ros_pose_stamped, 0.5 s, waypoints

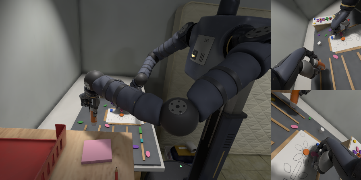R 425 -187 32, -1 3 -100, 100 -10 -1, 6, tips 17 31 107, 18 60 108, 7 44 69, -10 41 61, -21 40 55. L 570 3 133, 0 0 -100, -29 96 0, 22, tips 16 -30 124, 23 -67 125, 6 -67 125, -10 -43 56, -22 -42 51. Base. Camera 509 637 531, -17 -90 -40, -98 15 9
right_pose: {position: {x: 0.4250, y: -0.1868, z: 0.0323}, orientation: {x: -0.741, y: -0.672, z: -0.005, w: 0.013}}
right_gripper: {position: 0.0056}
right_thumb: {thumb_x: 0.0173, thumb_y: 0.0311, thumb_z: 0.1071}
right_index: {index_x: 0.0180, index_y: 0.0600, index_z: 0.1084}
right_middle: {middle_x: 0.0066, middle_y: 0.0435, middle_z: 0.0692}
right_ring: {ring_x: -0.0103, ring_y: 0.0410, ring_z: 0.0610}
right_little: {little_x: -0.0213, little_y: 0.0402, little_z: 0.0553}
left_pose: {position: {x: 0.5703, y: 0.0033, z: 0.1332}, orientation: {x: -0.146, y: 0.989, z: -0.002, w: 0.000}}
left_gripper: {position: 0.0218}
left_thumb: {thumb_x: 0.0159, thumb_y: -0.0304, thumb_z: 0.1239}
left_index: {index_x: 0.0235, index_y: -0.0673, index_z: 0.1253}
left_middle: {middle_x: 0.0062, middle_y: -0.0671, middle_z: 0.1249}
left_ring: {ring_x: -0.0101, ring_y: -0.0432, ring_z: 0.0557}
left_little: {little_x: -0.0218, little_y: -0.0416, little_z: 0.0510}
base: {forward: 0.0000, left: 0.0000, turn_left: 0.000}

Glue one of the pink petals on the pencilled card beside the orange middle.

right_pose: {position: {x: 0.4245, y: -0.1890, z: 0.0108}, orientation: {x: -0.735, y: -0.676, z: -0.020, w: 0.053}}
right_gripper: {position: 0.0033}
right_thumb: {thumb_x: 0.0172, thumb_y: 0.0315, thumb_z: 0.1060}
right_index: {index_x: 0.0181, index_y: 0.0570, index_z: 0.1071}
right_middle: {middle_x: 0.0065, middle_y: 0.0435, middle_z: 0.0698}
right_ring: {ring_x: -0.0105, ring_y: 0.0411, ring_z: 0.0607}
right_little: {little_x: -0.0209, little_y: 0.0401, little_z: 0.0553}
left_pose: {position: {x: 0.5706, y: 0.0031, z: 0.1334}, orientation: {x: -0.146, y: 0.989, z: -0.002, w: 0.000}}
left_gripper: {position: 0.0067}
left_thumb: {thumb_x: 0.0180, thumb_y: -0.0565, thumb_z: 0.1139}
left_index: {index_x: 0.0215, index_y: -0.0535, index_z: 0.1212}
left_middle: {middle_x: 0.0058, middle_y: -0.0548, middle_z: 0.1205}
left_ring: {ring_x: -0.0102, ring_y: -0.0435, ring_z: 0.0554}
left_little: {little_x: -0.0214, little_y: -0.0416, little_z: 0.0510}
base: {forward: 0.0001, left: 0.0000, turn_left: 0.000}
